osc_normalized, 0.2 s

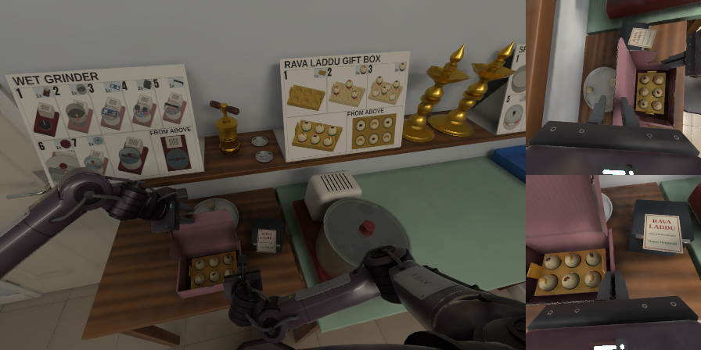R 393 21 870, 67 3 -74, 4 -100 0, 6. L 505 158 1070, 33 -36 -87, -94 -3 -34, 26. Base. Head -9 46. Camera 135 -10 1602, 69 -11 -72, -15 -99 0

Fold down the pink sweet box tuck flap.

[0.000, 0.000, 0.000, 0.000, 0.000, 0.000, 1.00, -0.005, 0.007, 0.006, 0.000, 0.000, 0.000, 0.53, 0.000, 0.000, 0.000, 0.000, 0.000]
